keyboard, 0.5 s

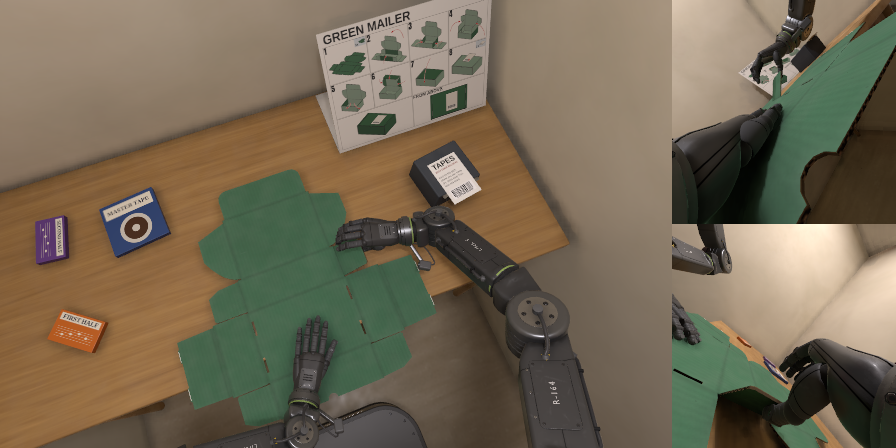R 26 923 272, -71 70 -7, -69 -72 -7, 47, tips 12 9 104, 18 68 105, 3 68 105, -10 68 102, -24 70 92. L -45 1031 49, 4 90 42, -12 43 -90, 25, tips 47 -87 62, 22 -120 81, 3 -129 84, -15 -122 81, -34 -103 72. Base. Camera 1788, 0 94 34, 100 0 0

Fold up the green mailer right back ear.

R> a52 r6 s21 i2 q6 l15 x3 thumb 0 1 0 L> s1 x1 index 1 -1 0 middle 1 0 1 ring 0 -1 0 little 1 2 2
